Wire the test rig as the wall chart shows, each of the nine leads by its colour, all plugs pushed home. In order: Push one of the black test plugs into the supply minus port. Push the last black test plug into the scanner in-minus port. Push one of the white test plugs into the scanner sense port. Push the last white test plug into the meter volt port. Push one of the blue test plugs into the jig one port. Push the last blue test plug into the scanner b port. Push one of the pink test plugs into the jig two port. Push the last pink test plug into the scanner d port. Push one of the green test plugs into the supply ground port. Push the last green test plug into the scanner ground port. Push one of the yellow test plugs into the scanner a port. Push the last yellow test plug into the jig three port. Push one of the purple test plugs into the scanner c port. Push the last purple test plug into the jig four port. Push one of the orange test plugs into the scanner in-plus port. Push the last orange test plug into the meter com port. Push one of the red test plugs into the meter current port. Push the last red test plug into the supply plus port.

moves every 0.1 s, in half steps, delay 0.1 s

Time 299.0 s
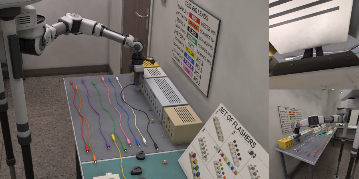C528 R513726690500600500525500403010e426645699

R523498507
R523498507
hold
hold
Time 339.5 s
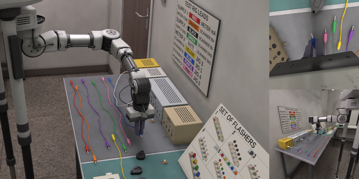C528 R515723570500600500409500459010e477647650

R511484523500464500500
R513484522500462500500
R513486522500462500500
R511490523500462500500
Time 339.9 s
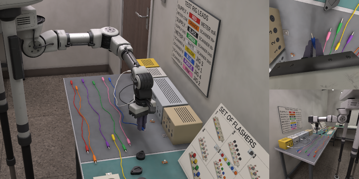C528 R518720574500600500421500439010e476646653

R511492523500462500500
R511492523500462500500e494492513
R511494523500462500500e494488513
R511496523500464500500
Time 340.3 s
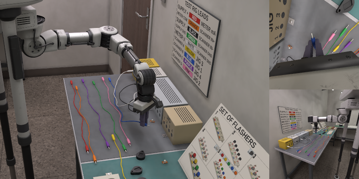C528 R520718579501600500444500417010e474645656

R511498523499464501500
R513498522499462501500
R513500522500462500500
R511500521500462500500
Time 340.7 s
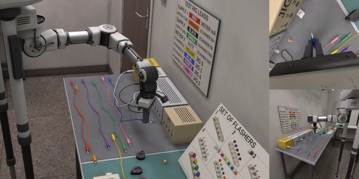C528 R523717584500600500469500405010e473645659

R510500522500462500500e496498507
R510500522500464500500e498494506
R511508521500466500500
R514518518500466500500
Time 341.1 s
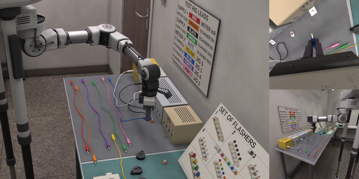C528 R525717589500600500496500400010e472644661

R519530514500468500500
R526544510500470500500
R529540507500478500500
R529524507500488500500
